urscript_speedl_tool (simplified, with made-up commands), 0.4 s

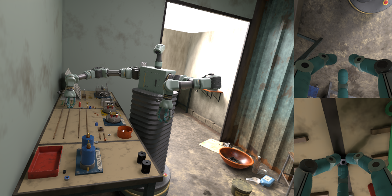R -613 534 1502, 0 100 0, 35 0 94, 11, tips 0 -13 147, 12 7 147, -11 6 147. L 171 423 1147, 0 100 0, 29 0 96, 24, tips 0 20 147, 17 -10 147, -17 -10 147. Base. Camera 550, 3 24 97, 99 -13 0

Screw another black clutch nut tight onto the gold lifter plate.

right: speedl(in_tool([0.000, 0.000, 0.000, 0.00, 0.00, 0.00]), a=5)
right: rq_move(255)
right: set_thumb([0.000, 0.023, -0.014])
right: set_index([-0.027, -0.014, -0.021])
right: set_middle([0.031, -0.017, -0.022])
left: speedl(in_tool([0.000, 0.000, 0.000, 0.00, 0.00, 0.00]), a=5)
left: rq_move(211)
left: set_thumb([0.000, 0.000, 0.000])
left: set_index([0.000, 0.000, 0.000])
left: set_middle([0.000, 0.000, 0.000])
set_base([0.000, 0.000, 0.000])
